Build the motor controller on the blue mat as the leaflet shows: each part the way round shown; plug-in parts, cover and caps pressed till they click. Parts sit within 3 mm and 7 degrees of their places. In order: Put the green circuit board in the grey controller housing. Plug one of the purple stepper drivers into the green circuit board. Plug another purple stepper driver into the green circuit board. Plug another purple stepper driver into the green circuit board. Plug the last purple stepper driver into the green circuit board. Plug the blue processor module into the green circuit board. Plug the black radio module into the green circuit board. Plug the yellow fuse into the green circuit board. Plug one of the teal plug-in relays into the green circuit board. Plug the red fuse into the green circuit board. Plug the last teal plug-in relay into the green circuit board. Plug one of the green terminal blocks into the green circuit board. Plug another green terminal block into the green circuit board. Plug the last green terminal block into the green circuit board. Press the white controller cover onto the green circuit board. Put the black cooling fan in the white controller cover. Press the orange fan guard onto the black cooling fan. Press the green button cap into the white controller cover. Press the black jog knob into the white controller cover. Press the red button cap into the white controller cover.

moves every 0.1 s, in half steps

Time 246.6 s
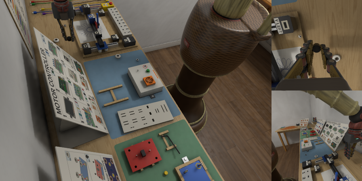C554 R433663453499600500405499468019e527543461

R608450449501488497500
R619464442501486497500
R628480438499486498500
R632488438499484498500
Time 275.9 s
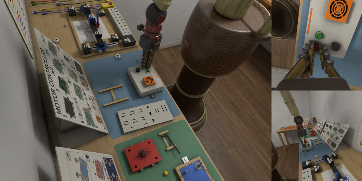C554 R533669418500600499422500438013e566501435

hold
hold
hold
hold
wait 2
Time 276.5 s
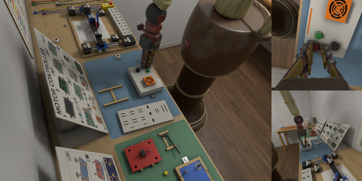C554 R533668418500600500422500437020e566501435

hold
hold
R504498505
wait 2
R501496502
hold
R501494502
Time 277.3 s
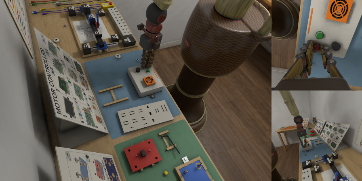C554 R534668418500600500422500438020e566501435

R501482502
R501464502
R503442503
R504426505500500500540
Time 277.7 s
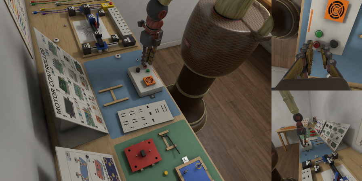C554 R534662418500600500422500438020e570496437

R509410505500500500540
R515406509500500500540
R532418516500500500540
R548440522500500500540
